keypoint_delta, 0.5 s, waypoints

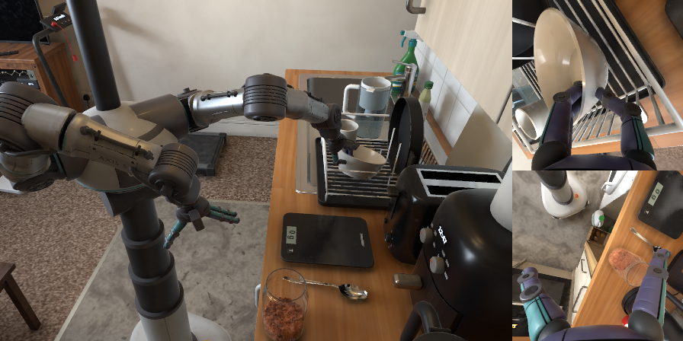R -96 482 477, 14 96 22, 91 -22 35, 83, tips 0 -67 84, 8 63 90, -8 63 90. L 243 576 841, 43 89 16, -67 43 -60, 0, tips 0 2 93, 8 -7 97, -8 -7 97. Camera 698, 0 59 81, 100 0 0

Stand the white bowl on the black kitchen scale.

R463526467542493569546463503t500501501i500508493m500508493 L480479479543467543537457541t500478483i500527481m500526482
